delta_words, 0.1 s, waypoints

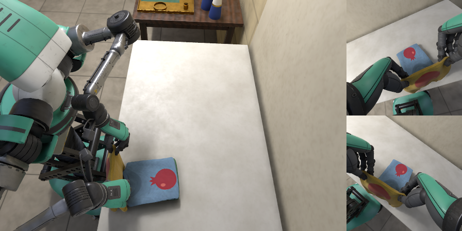R -172 760 204, -32 92 22, 94 28 20, 2, tips 18 34 125, 23 50 126, 5 52 124, -12 44 120, -27 49 110. L -187 767 335, -24 93 -28, -96 -27 -9, 2, tips 12 -34 125, 22 -49 125, 6 -53 126, -13 -48 123, -27 -48 110. Camera 974, 2 85 53, 100 -2 0

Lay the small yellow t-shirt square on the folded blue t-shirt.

R right 45 down 24 away 6 tipnear 1 tipleft 3 close 2t501536484i496481491m500493496r500500500l500500500 L right 44 down 24 away 6 tipnear 1 tipleft 4 close 2t506464484i496518492m499510495r500501499l500500500
